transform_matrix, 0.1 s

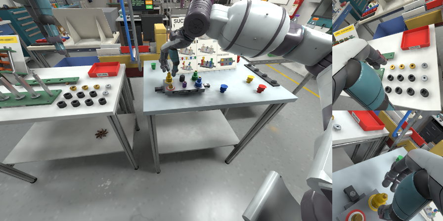R 674 -419 92, 0 0 -100, 100 -7 0, 40, tips 21 28 153, 34 88 154, 9 88 155. L 768 -45 265, 0 0 -100, -100 0 0, 119, tips 22 14 152, 30 -130 154, 6 -130 154. Base. Camera 240 -51 379, 55 -44 -71, -62 -78 0
right matrix: 0.065 0.998 0.002 0.674 0.998 -0.065 0.001 -0.419 0.001 0.002 -1.000 0.092; gripper: 0.040; thumb: 0.021 0.028 0.153; index: 0.034 0.088 0.154; middle: 0.009 0.088 0.155
left matrix: 0.000 -1.000 0.000 0.768 -1.000 0.000 0.000 -0.045 0.000 0.000 -1.000 0.265; gripper: 0.119; thumb: 0.022 0.014 0.152; index: 0.030 -0.130 0.154; middle: 0.006 -0.130 0.154
base: 0.000 0.000 0.000

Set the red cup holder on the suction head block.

right matrix: 0.109 0.994 0.002 0.663 0.994 -0.109 0.001 -0.454 0.001 0.002 -1.000 0.122
left matrix: -0.001 -1.000 0.000 0.768 -1.000 0.001 0.000 -0.045 0.000 0.000 -1.000 0.265
